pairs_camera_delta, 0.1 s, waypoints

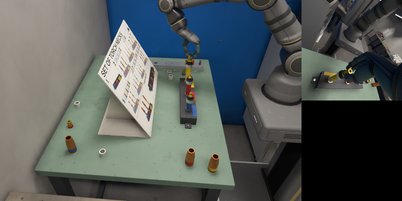R 159 -182 924, 0 76 64, 82 37 -44, 10, tips 13 27 104, 21 49 106, 5 50 105. Base. Camera 627, 0 -77 -64

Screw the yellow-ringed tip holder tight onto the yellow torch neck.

position x=+1 y=-1 z=+0 rotation rx=+0.1 ry=+0.4 rz=+0.3 grip=-10 thumb thumb_x=+0 thumb_y=+0 thumb_z=+0 index index_x=+0 index_y=-3 index_z=+0 middle middle_x=+0 middle_y=-4 middle_z=+0 | base forward=+0 left=-1 turn_left=+0.0
